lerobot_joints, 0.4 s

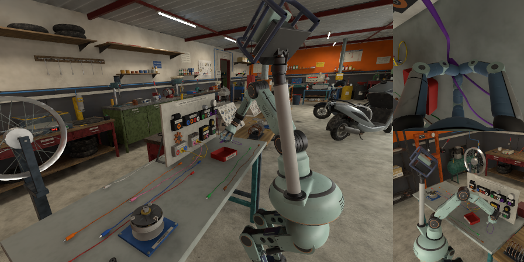R joints 36 31 94 -128 -61 -126, 493 -189 836, 34 50 -80, -43 -67 -60, 2, tips 0 -7 130, 9 3 132, -9 4 132. Torso joints 142. Base. Camera -249 979 1333, 63 -72 -28, -76 -65 -5
{"j1.pos": 36.4, "j2.pos": 30.8, "j3.pos": 93.8, "j4.pos": -127.6, "j5.pos": -61.0, "j6.pos": -126.0, "grip.pos": 1, "thumb_x.pos": 0.0, "thumb_y.pos": -7.4, "thumb_z.pos": 130.2, "index_x.pos": 8.6, "index_y.pos": 3.2, "index_z.pos": 132.3, "middle_x.pos": -9.2, "middle_y.pos": 3.7, "middle_z.pos": 132.3, "t1.pos": 141.8, "forward.pos": 0.0, "left.pos": 0.0, "turn_left.pos": 0.0}

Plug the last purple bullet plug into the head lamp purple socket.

{"j1.pos": 37.6, "j2.pos": 28.7, "j3.pos": 95.8, "j4.pos": -127.9, "j5.pos": -61.8, "j6.pos": -126.6, "grip.pos": 0, "thumb_x.pos": 0.0, "thumb_y.pos": -2.8, "thumb_z.pos": 128.1, "index_x.pos": -1.9, "index_y.pos": -1.3, "index_z.pos": 124.7, "middle_x.pos": 1.2, "middle_y.pos": -0.8, "middle_z.pos": 124.7, "t1.pos": 141.8, "forward.pos": 0.0, "left.pos": 0.0, "turn_left.pos": 0.0}
